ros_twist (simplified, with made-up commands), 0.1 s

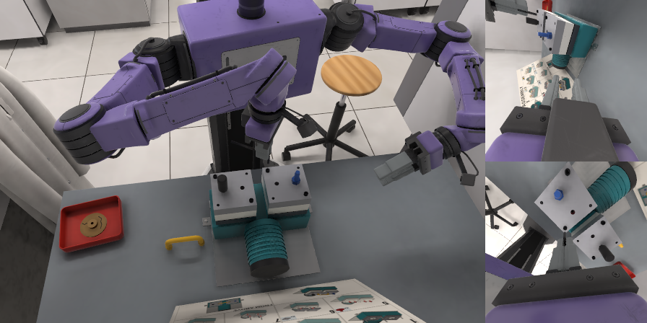R 357 -70 223, 0 0 -100, 75 -66 0, 4. L 475 171 186, 0 -87 -50, 0 50 -87, 28. Base. Camera 770 -243 807, -56 17 -81, 30 95 -1

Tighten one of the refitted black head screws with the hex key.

right_twist: {linear: {x: 0.002, y: 0.000, z: -0.022}, angular: {x: 0.00, y: 0.00, z: 0.00}}
right_gripper: {position: 0.000}
left_twist: {linear: {x: 0.000, y: 0.000, z: 0.000}, angular: {x: 0.00, y: 0.00, z: 0.00}}
left_gripper: {position: 0.028}
cmd_vel: {linear: {x: 0.000, y: 0.000}, angular: {z: 0.00}}
